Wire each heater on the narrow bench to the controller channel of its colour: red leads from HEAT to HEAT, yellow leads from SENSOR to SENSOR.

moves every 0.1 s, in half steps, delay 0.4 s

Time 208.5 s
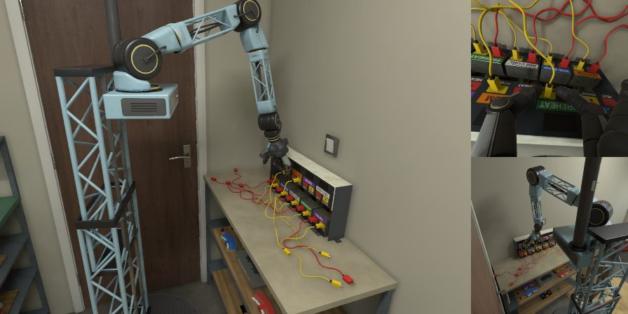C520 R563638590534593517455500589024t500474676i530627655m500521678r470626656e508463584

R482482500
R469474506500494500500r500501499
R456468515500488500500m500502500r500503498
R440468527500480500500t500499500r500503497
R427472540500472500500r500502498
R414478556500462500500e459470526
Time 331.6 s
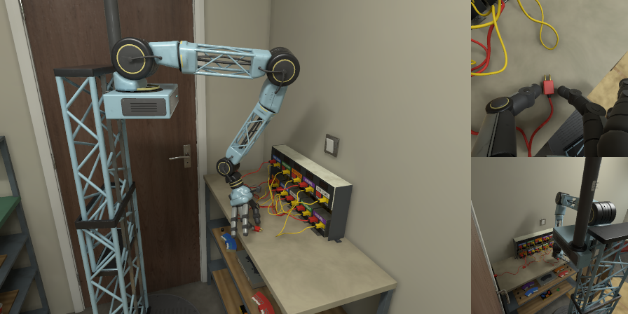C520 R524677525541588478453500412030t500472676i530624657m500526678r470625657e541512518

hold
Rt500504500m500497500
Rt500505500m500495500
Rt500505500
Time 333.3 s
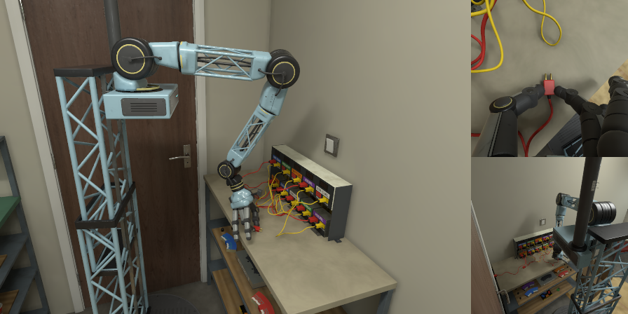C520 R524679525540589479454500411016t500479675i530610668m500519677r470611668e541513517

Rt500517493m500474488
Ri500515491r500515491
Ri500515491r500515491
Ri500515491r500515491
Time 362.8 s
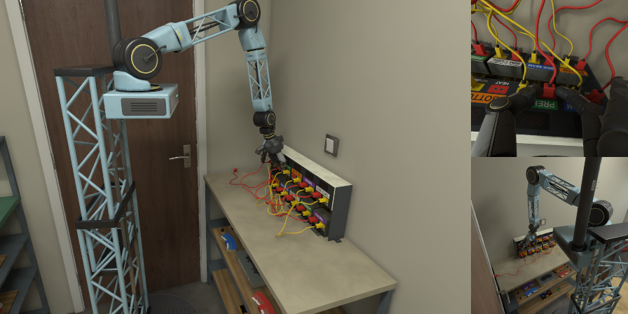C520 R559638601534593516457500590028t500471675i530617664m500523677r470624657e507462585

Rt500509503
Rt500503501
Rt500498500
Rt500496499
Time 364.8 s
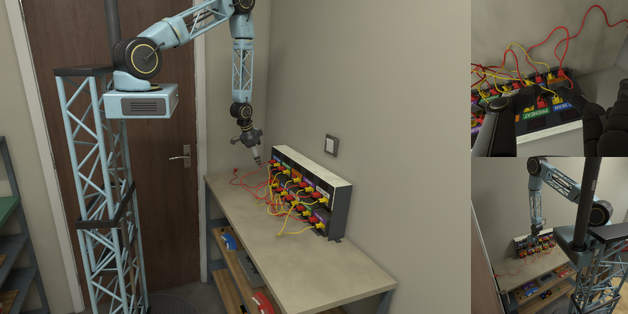C520 R527629606532592522501476597029t500473676i530625656m500525678r470624658e501450584

R463526578522544518500
R469528581522542518500
R474530583522542518500e529552497
R477530583521542520500e530556495
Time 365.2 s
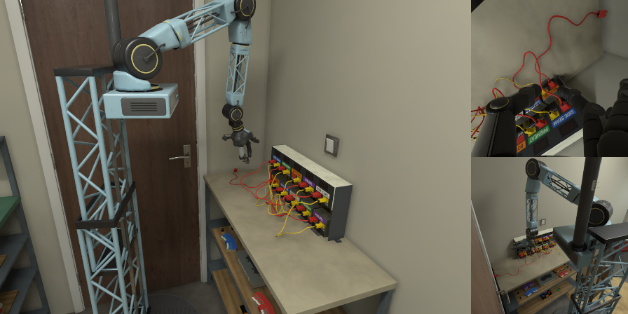C520 R518633620530592526531464588029t500473676i530625656m500525678r470624658e502454586

R479530582521542520500e527558496
R479532582521542520500e526562498
R482534581520542522500e527568496
R486536581518542521500e523570499
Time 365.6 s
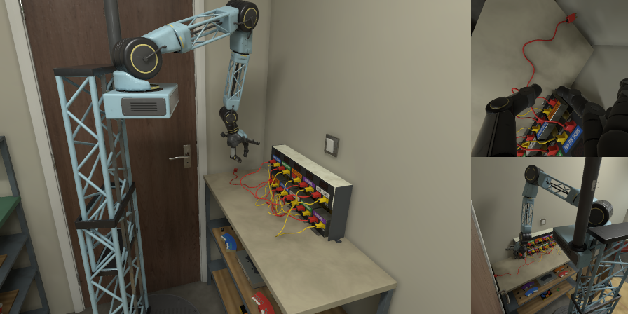C520 R511639638527591531563459566029t500473676i530625656m500525678r470624658e506463588

R488538582517542523500
R488538582519542524500
R489538580518540525500
R491540577516540525500
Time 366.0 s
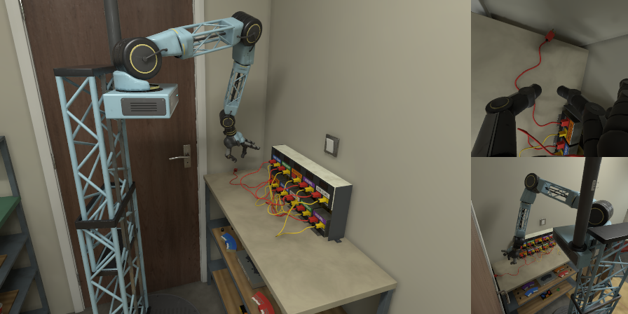C520 R506647658523591536588465531029t500473676i530625656m500525678r470624658e511480589

R493542573515540524500
R493544564513538523500
R496538550510530519500
R498532538509522514500
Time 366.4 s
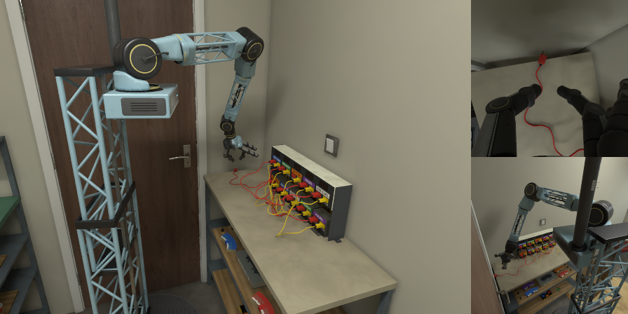C520 R503656676518590540598481498029t500473676i530625656m500525678r470624658e513496590

R500528525507514508500
R499524515504508505500
R501516507
R499510502502500501500
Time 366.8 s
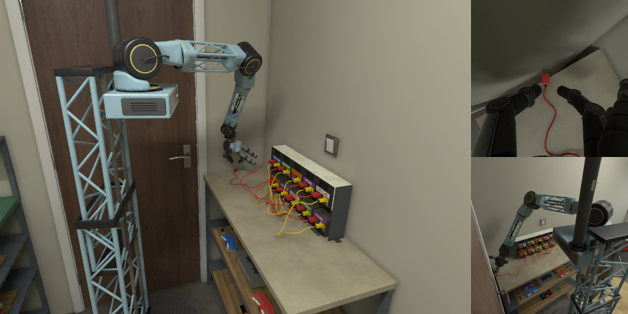C520 R502664688515590542596497473029t500473676i530625656m500525678r470624658e512510592

R500506500
hold
hold
R500500500
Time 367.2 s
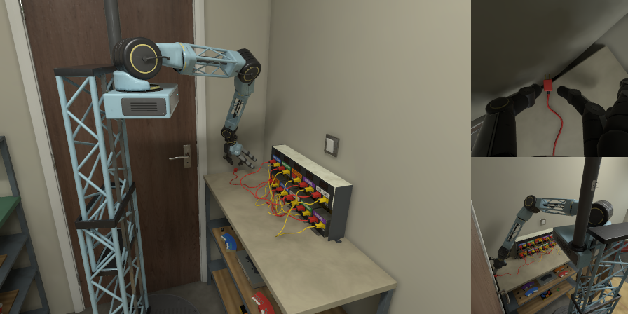C520 R502668690514589543595500470029t500473676i530625656m500525678r470624658e511514593

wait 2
R500514500
R500530500
R500536500500498500500
R500534500
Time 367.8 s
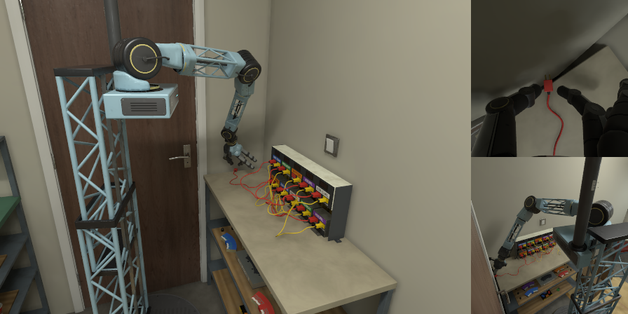C520 R502669691514589543595500470029t500473676i530625656m500525678r470624658e512516592

R500526500500498500500e497526496
R498520499
R500512500
R498508499
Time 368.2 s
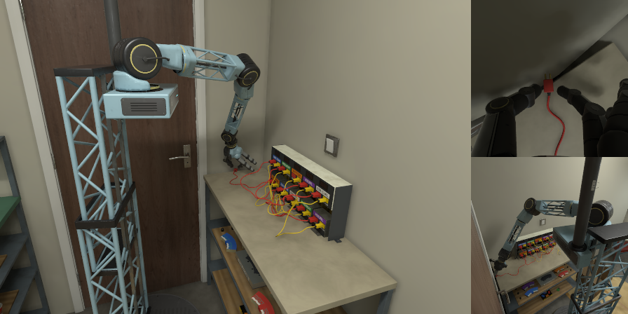C520 R503675691513589543596500471029t500473676i530625656m500525678r470624658e510522593

hold
Rm500501500
hold
hold
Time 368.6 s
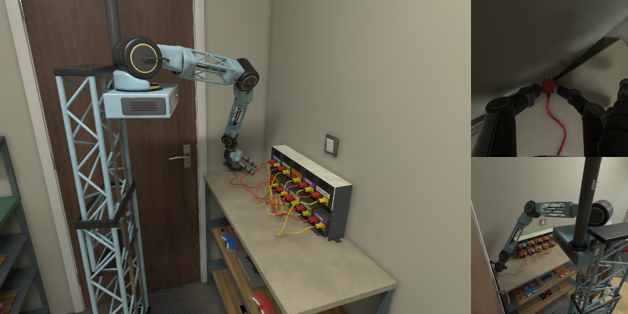C520 R502679691513589543596500471029t500473676i530625656m500525678r470624658e510525593

Rt500504500m500496500r500501499
Rt500505500
Rt500505500m500495500
Rt500505500m500495500
Rt500504500m500495500
Rt500507498i500498502m500490497r500501499
Rt500516493i500493506m500476489r500498502
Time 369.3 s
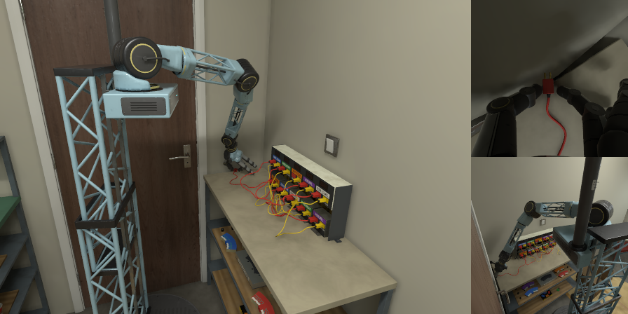C520 R503679691513589543596500471025t500475676i530625656m500523678r470623658e510525593

Rt500524489m500463481r500494505
R498502499t500523489i500493506m500466482r500491507
Rt500522490i500492506m500467484r500491507
Rt500519492i500492506m500470487r500493505
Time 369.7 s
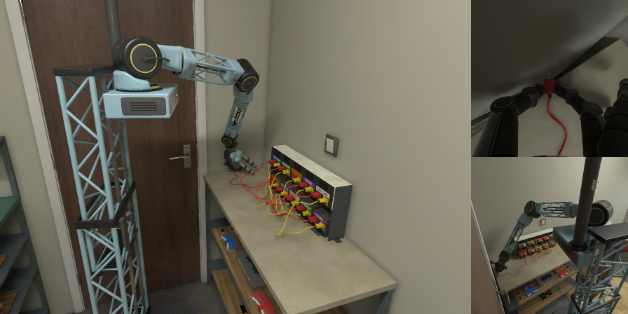C520 R503679691513589543596500471018t500479676i530624657m500520678r470622659e510525593

R500502500t500522490i500492506m500467484
R500504500t500524489i500492505m500463481r500497502
Ri500492505
hold
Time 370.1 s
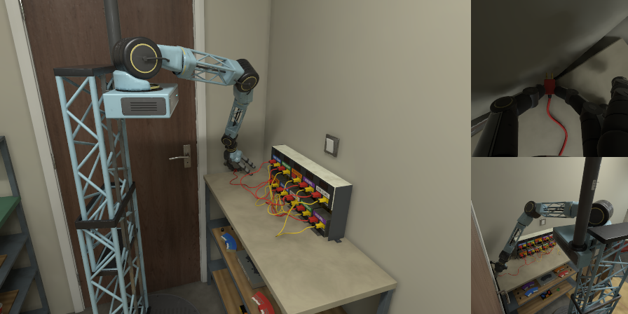C520 R502679691513589543596500471015t500480675i530614666m500519677r470611668e510525593

Ri500494503
hold
Ri500513491r500510492
Rr500511491
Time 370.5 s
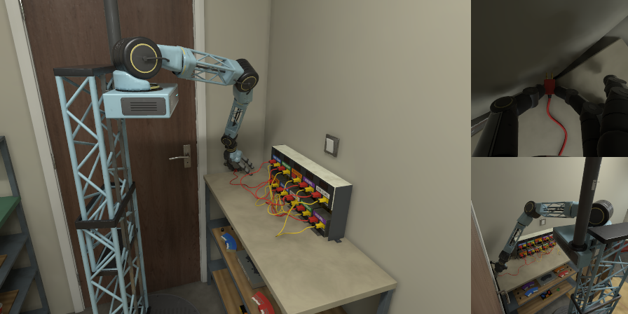C520 R502679691514589543596499471015t500480675i530604672m500519677r470610669e509525593

Ri500515490r500511491
Ri500514489r500511491
Ri500511491r500507494
Rr500504497
hold
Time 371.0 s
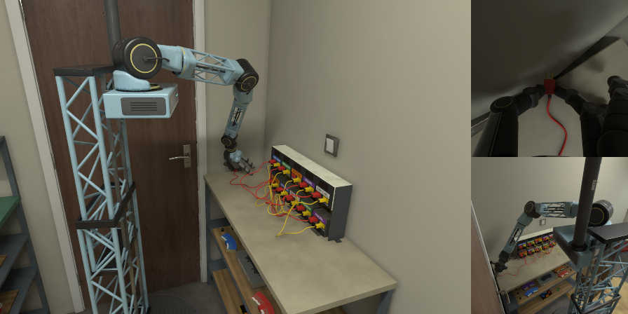C520 R502679691514589543596499471015t500480675i530615665m500519677r470615665e509525593

hold
hold
hold
R498496499
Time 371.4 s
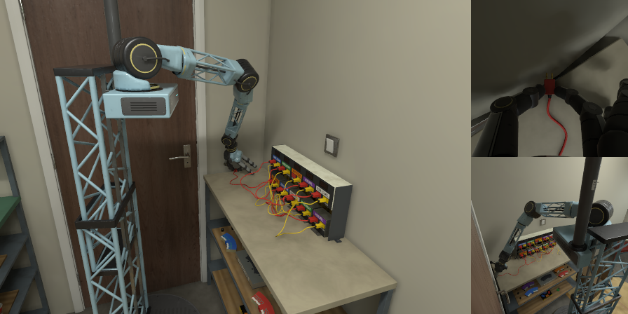C520 R502679691513589543596500471015t500480675i530626656m500519677r470621660e510525593

R498486499
R502470496
R503456490
R505442482500504500500
R506432472500510500500
R510424460500516500500
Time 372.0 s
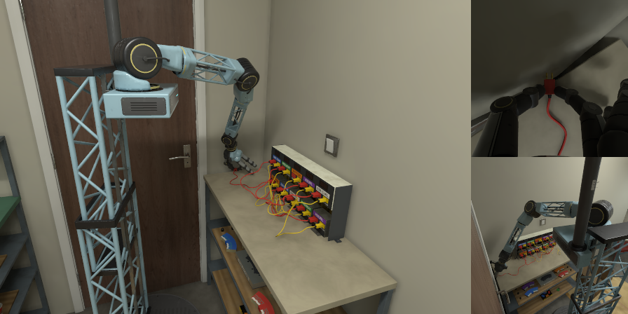C520 R502677691513589543596500471015t500480675i530626656m500519677r470621661e510524593

R512418447500520500500
R516416431499520502500
R519416417499520502500e543432428
R522422407500520500500
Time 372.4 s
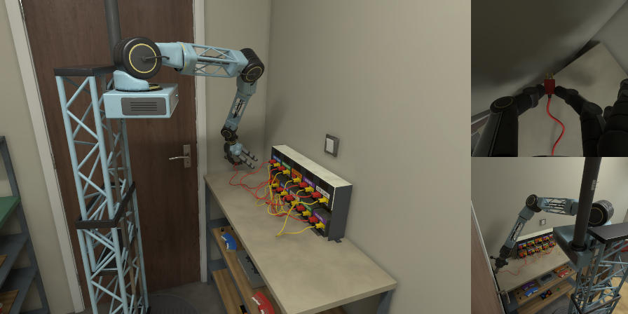C520 R503664686516589543594500466015t500480675i530626656m500519677r470621661e515514588

R523430401500520500500
R525436398499520502500
R526442396499522502500
R530450392497522501500
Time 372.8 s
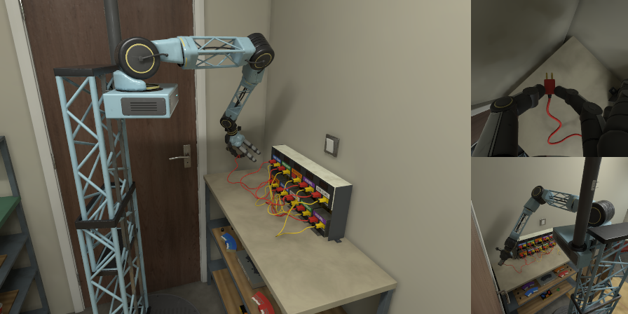C520 R508644668523589540587500451015t500480675i530626656m500519677r470621661e526496571

R532458388498520499500e524458408
R531466385500520500500
R534472384499520502500
R537478384499520502500
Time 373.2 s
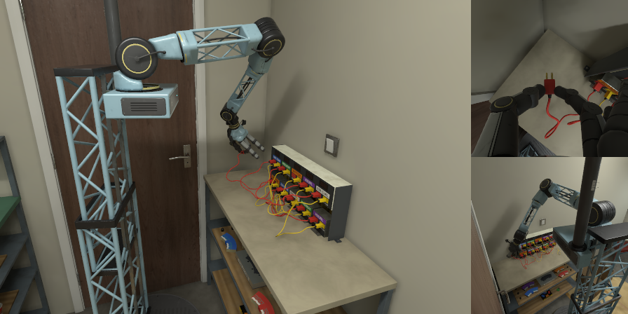C520 R514631645528589536578500438015t500480675i530626656m500519677r470621661e532483553

R538484385498522499500
R538494385498522499500e507488402
R542500386500520500500e504494398
R548508388500520500500e500498405
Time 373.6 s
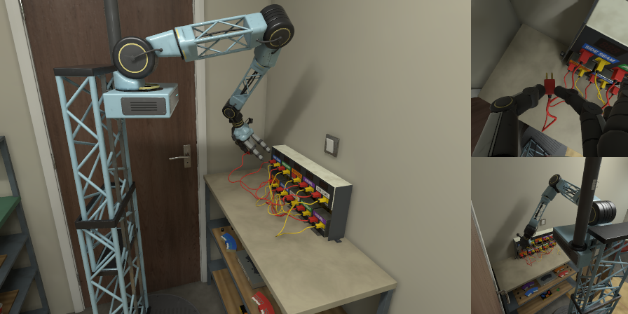C520 R522624620533589532568501427015t500480675i530626656m500519677r470621661e536476531

R554514390498520499500e499502409
R556526398497520501500
R563534407500520500500
R563536427500522500500
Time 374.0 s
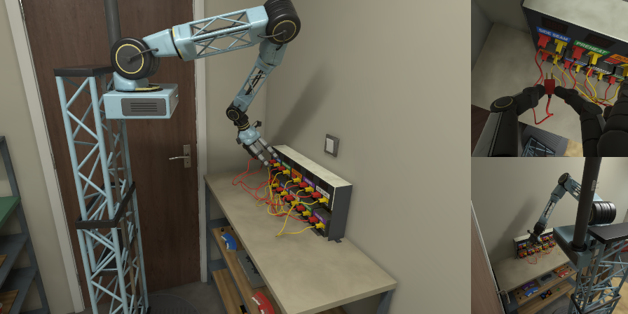C520 R531624595538589526556500417015t500480675i530626656m500519677r470621661e537474510

R558534451498522499500
R549532476498520499500
R542526493498520499500
R532516499500516500500
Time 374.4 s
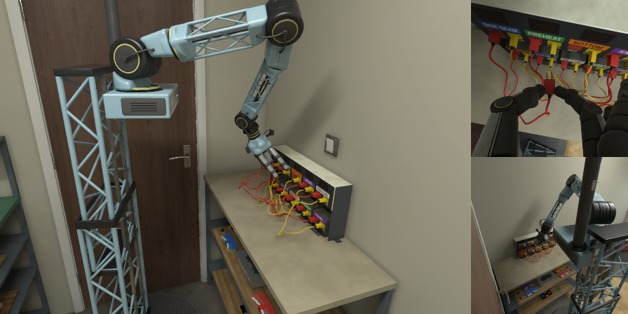C520 R543630577541589521544500410015t500480675i530626656m500519677r470621661e537477496

R521510502500510500500
R512506502
R508504502
R505502503
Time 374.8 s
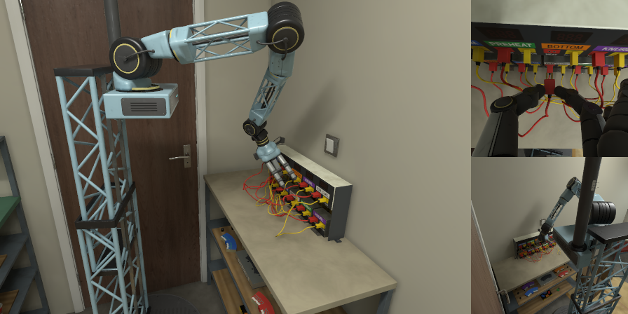C520 R554636572543589513529500404015t500480675i530626656m500519677r470621661e538483494

hold
hold
hold
R510500503500502500500
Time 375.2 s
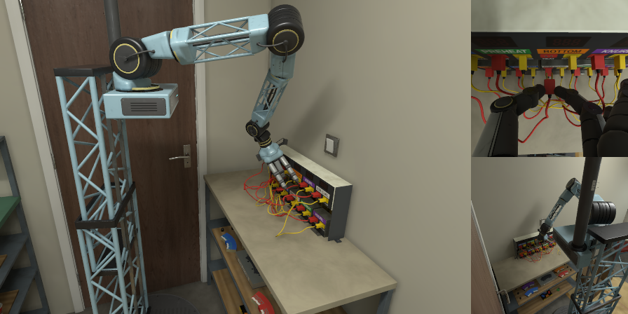C520 R556638573543589512527500404015t500480675i530626656m500519677r470621661e538484495

R519502508500504500500
R522502509500504500500
R522502509500504500500
R522500509e502506505
R522500509e501504503
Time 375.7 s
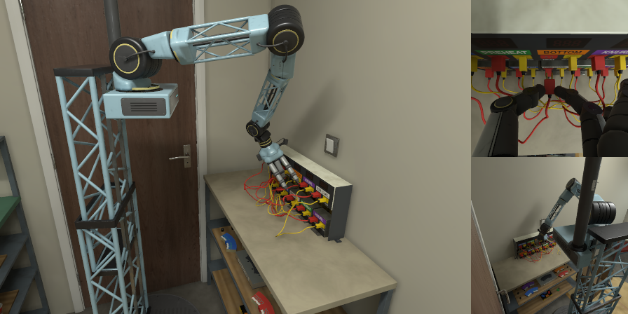C520 R558638573544589512526500404015t500480675i530626656m500519677r470621661e538484496

R521500507e501500507
R521500507
R521500507
R520502506
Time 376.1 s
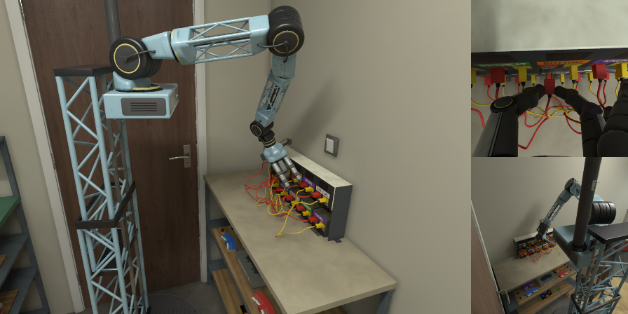C520 R563638575544589511524500403015t500480675i530626656m500519677r470621661e538485498

R521504507
R525504509
R528504508
R525506509
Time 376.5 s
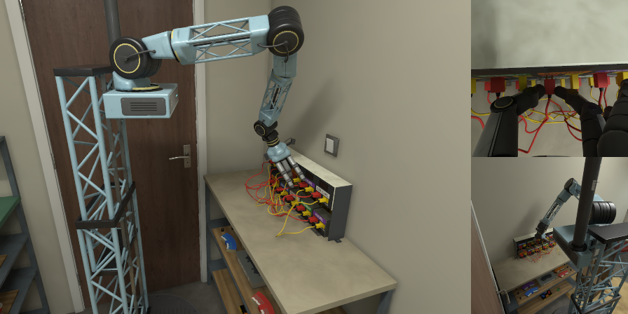C520 R566638577544589511524500403015t500480675i530626656m500519677r470621661e539484499

R525506509
hold
hold
R516506504
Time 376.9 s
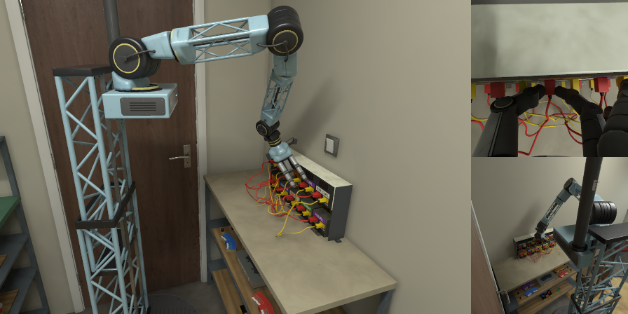C520 R568638577543590511524500403015t500481674i530626656m500519677r470621661e539484501

R506504501
R500504500
R495502497
R492502498
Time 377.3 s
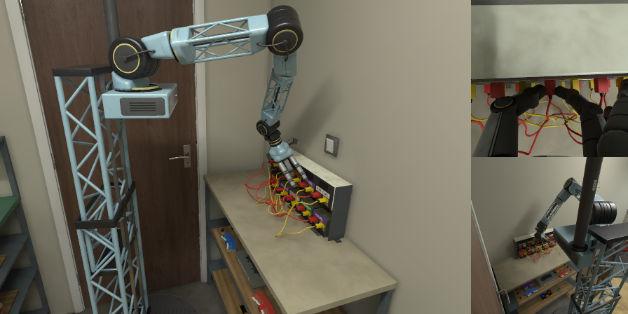C520 R568638577543590511524500403015t500481674i530626656m500520677r470621661e539484501

R492502498
hold
hold
Rt500487500m500508500r500505495
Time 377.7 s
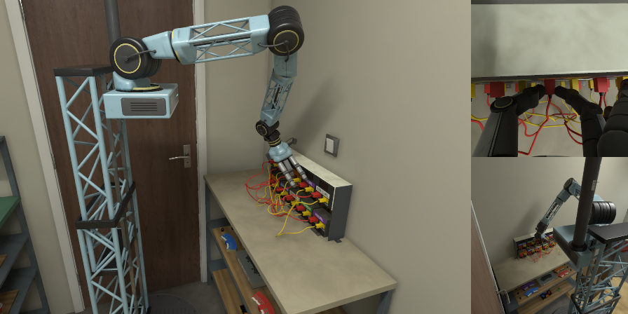C520 R568638577544589511524500403015t500481675i530626656m500519677r470621661e539484500

R492500498500502500500t500487499m500507499
Rt500488498
R497500501t500491499m500507499
Rt500499501m500502501
Rt500502502m500499502
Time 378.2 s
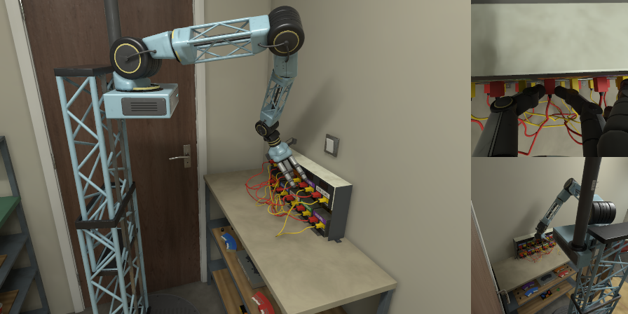C520 R567638577544589511524500403020t500477675i530626656m500520677r470622659e539484500

Rt500506503
hold
hold
hold
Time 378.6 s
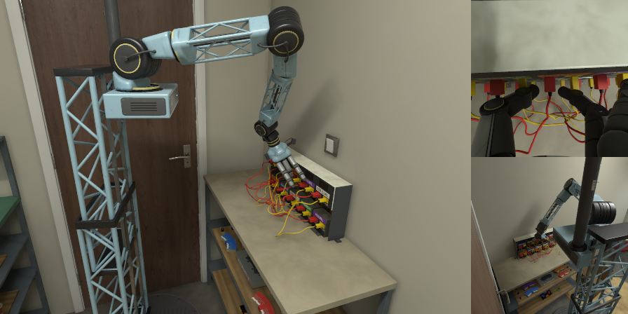C520 R567638577544589511524500403036t500468673i530626656m500527676r470626656e539484500

hold
hold
R495492497
R487484495
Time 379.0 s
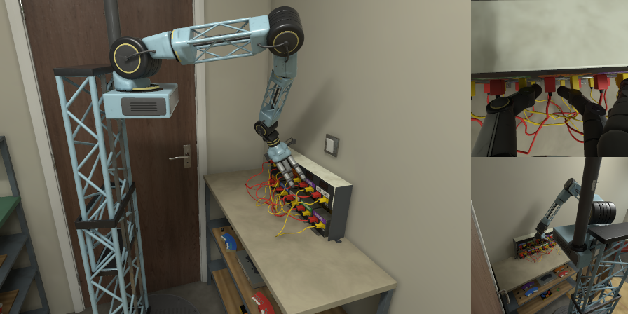C520 R567638577544589511524500403028t500474676i530626656m500525678r470626656e539484500

R475472491
R464464488
R450456483
R441450478e485460472
R432450475
